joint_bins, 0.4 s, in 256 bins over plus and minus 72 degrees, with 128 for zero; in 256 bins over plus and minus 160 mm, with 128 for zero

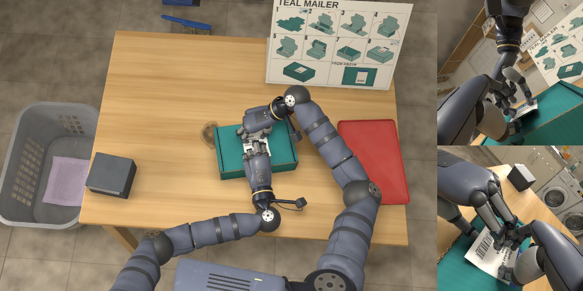R joints 57 35 -49 72 92 -82 -65, 584 -185 830, 1 1 -100, 1 100 1, 35, tips 15 22 124, 23 72 125, 6 71 125, -10 40 66, -21 39 59. L joints 41 -11 -86 78 -48 -86 88, 531 -185 844, 78 -1 -63, -63 1 -78, 29, tips 15 -22 124, 23 -66 125, 6 -66 126, -10 -40 64, -22 -39 59. Torso joints 626. Base. Camera 26 3 2124, 39 -5 -92, -15 -99 -1

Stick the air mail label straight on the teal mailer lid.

128 128 128 128 128 128 128 85 128 128 128 128 128 128 128 128 128 128 128 128 128 128 128 129 128 129 128 128 128 128 74 128 126 128 128 128 128 128 128 128 128 128 129 129 128 129 128 128 128 128
